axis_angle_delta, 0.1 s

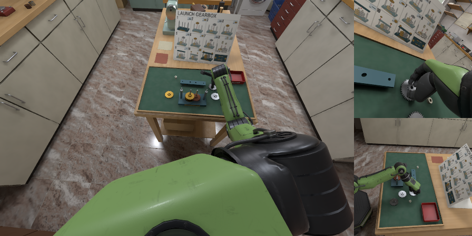R 571 -411 31, 0 0 -100, 69 -72 0, 17, tips 15 30 125, 24 62 126, 6 63 125, -10 44 55. Base. Camera 110 -18 639, 43 -13 -89, -29 -96 0

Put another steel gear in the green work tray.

position: 0.0 0.0 0.0; rotation: -0.49 0.65 -0.58 0.1; gripper: 2.4; thumb: 0.0 -0.3 0.0; index: 0.0 0.4 0.0; middle: 0.0 0.3 0.0; ring: 0.0 -0.3 0.5
base: 0.0 0.0 0.0
